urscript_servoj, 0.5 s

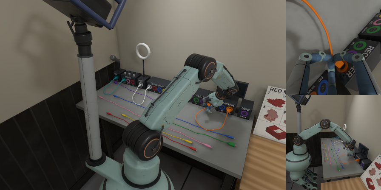R joints 20 45 78 41 52 -68, 600 -104 40, 23 42 -88, 89 28 37, 1, tips 0 -11 131, 7 4 135, -7 -3 132. Torso joints 269. Base. Camera -437 -279 786, 70 46 -54, 52 -85 -4
servoj([0.3559, 0.7874, 1.3681, 0.7178, 0.9033, -1.1910])
rq_move(253)
set_thumb([0.000, -0.011, 0.131])
set_index([0.007, 0.004, 0.135])
set_middle([-0.007, -0.003, 0.132])
set_torso([0.269])
set_base([0.000, 0.000, 0.0000])

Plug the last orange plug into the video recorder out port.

servoj([0.3561, 0.7852, 1.3846, 0.7850, 0.8573, -1.2697])
rq_move(229)
set_thumb([0.000, 0.005, 0.119])
set_index([-0.019, -0.010, 0.108])
set_middle([0.017, -0.010, 0.110])
